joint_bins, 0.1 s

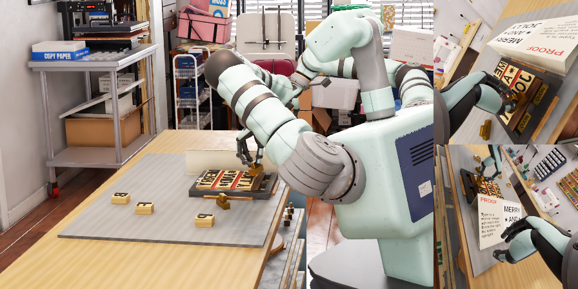R joints 93 84 -66 82 150 -84 -22, 582 -322 120, 0 0 -100, 44 90 0, 27, tips 13 19 104, 17 59 105, 3 59 105. L joints 138 26 -103 90 126 -89 129, 498 -68 81, -21 1 -98, -94 -27 20, 6, tips 13 -29 104, 20 -47 105, 4 -49 105. Torso joints 145. Base. Camera -658 1323 617, 66 -71 -26, -74 -67 -3

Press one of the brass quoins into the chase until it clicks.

128 128 128 128 128 128 128 86 128 128 128 128 128 128 128 128 128 129 116 125 112 140 122 137 0 129 128 128 128 128 128 128 128 128 128 128 128 128
